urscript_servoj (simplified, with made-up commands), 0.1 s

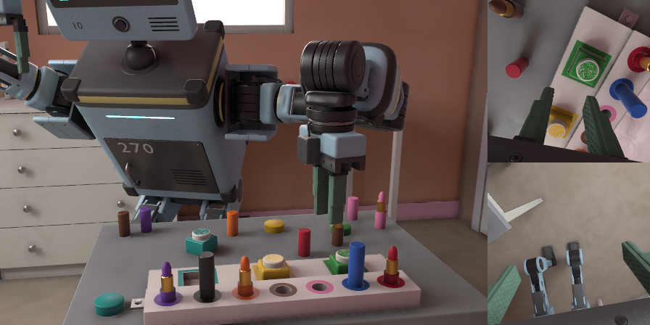R joints 163 34 -78 96 -57 115 -108, 455 -166 303, 0 0 -100, 0 -100 0, 110. L joints 135 64 -78 86 -89 106 -36, 561 458 103, 1 0 -100, 85 52 1, 32. Torso joints 187. Base. Camera 1234 485 346, -94 -22 -25, -22 98 -1
right: servoj([2.8440, 0.6019, -1.3630, 1.6737, -0.9929, 2.0107, -1.8858])
right: rq_move(0)
left: servoj([2.3565, 1.1221, -1.3617, 1.4991, -1.5583, 1.8570, -0.6361])
left: rq_move(180)
set_torso([0.187])
set_base([0.000, 0.000, 0.0000])

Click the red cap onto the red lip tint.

left: servoj([2.2999, 1.2235, -1.3508, 1.7461, -1.5156, 1.8181, -0.2608])
set_base([0.000, 0.000, 0.0001])
